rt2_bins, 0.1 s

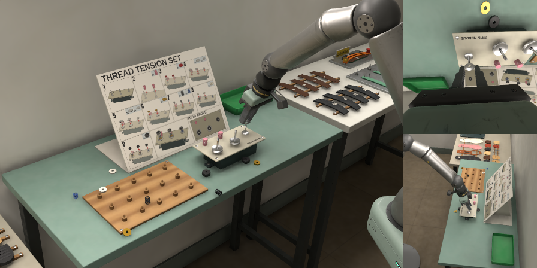R 395 -461 956, 23 -30 -93, 79 61 0, 23. Base. Camera 745 866 1685, -13 -85 -50, -99 13 4

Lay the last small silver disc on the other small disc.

0 128 128 126 128 128 128 212 128 128 128
